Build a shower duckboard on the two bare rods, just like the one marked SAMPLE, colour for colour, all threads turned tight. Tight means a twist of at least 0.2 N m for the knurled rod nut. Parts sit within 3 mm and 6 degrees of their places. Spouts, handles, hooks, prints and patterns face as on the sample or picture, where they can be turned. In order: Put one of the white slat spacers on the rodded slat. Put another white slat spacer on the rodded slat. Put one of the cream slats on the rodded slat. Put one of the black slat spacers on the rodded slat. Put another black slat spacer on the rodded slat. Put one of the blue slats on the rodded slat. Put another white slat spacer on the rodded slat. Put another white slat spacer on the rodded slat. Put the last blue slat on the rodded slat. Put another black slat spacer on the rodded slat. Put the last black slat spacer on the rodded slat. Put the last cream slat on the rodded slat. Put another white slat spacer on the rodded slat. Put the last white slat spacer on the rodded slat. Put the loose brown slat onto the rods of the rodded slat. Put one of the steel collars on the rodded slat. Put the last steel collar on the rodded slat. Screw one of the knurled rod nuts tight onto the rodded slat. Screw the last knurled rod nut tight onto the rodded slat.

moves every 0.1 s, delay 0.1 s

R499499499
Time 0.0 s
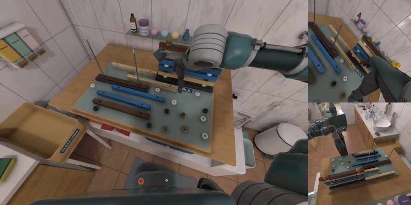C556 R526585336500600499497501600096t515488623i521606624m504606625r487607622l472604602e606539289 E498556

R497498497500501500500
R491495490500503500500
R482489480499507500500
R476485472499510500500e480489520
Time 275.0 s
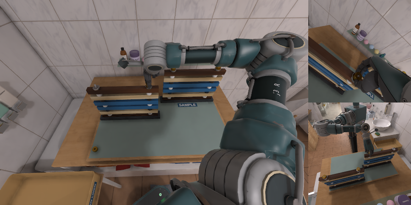C550 R494593359499600500508501600018t514530624i523563625m506564625r490543556l478542551e575537326 E468550

R499498498500558499500t504518494
R499498498500553499500t504520493i499490497m500489496e454488515
R499498498499542499500t504523492i499489497m500488495e464488509
R500497498499528499500t504524491e476486503
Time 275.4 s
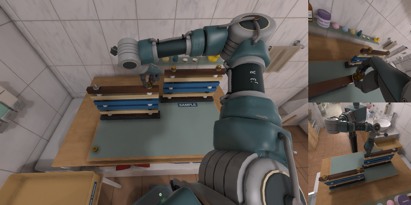C550 R495593359500600500571500570018t514531624i524564625m506564625r490543556l478542551e557531332 E468550

R500497498500514499500i498489496
Rt504522492
hold
Rt504515495i499493498m499492496
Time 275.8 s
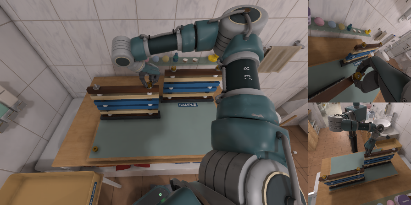C550 R495593359500600500579500561018t515530624i524563625m507564625r490543556l478542551e554528332 E468550

Rt503514496i499494498m499492497
hold
R500496498
hold
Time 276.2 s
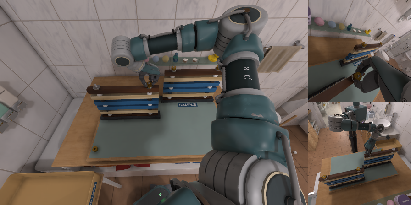C550 R495593359501600500579500561019t515530624i524564625m506564625r490543556l478542551e554528332 E468550

R500496498
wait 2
Rt501513496m500494497
R500497498500498500500t500505499i499498500m500497499
R500497498500494500500t500499500i500501500m500501500
R500497498500487500500t500499500i500501500m500501500
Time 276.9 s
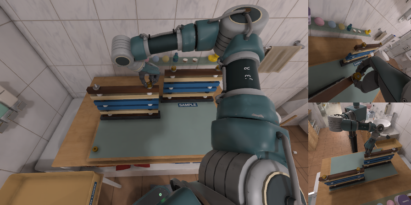C550 R495592359500600500578500562020t516529624i524564625m506564625r490543556l478542551e555528332 E468550

R500499498500475500500t500499500i500502500m500502500
R500500498500463500500t500498500i500502500m500502500e531504491
R500500498500453500500t500495500i500504500m500504500
R500500498500446500500t499494500i500505500m500505500r500499502l500499501
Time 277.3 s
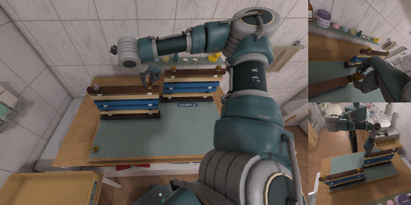C550 R495592359500600500548500588025t516527624i524567625m506566625r490543556l478542551e566530329 E468550

R501500498500443499500t499496500m500504500r500498506l501498505e554520477
R501500499501443500500r500499505l500498504
R500499498501445500500m501501500r500499503l501499506
R500500498500448500500r500498503
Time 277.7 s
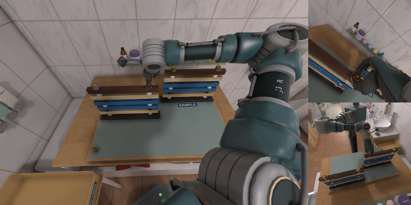C550 R495592359501600500471500596034t515522625i524571625m506571625r490541561l478540555e585539320 E468550

R499500499500451500500r500498503l501499503
R499500500500454501500r500500502l500500502
R500500499500456501500r500500502l500500501e506504495
R500499499500456500500
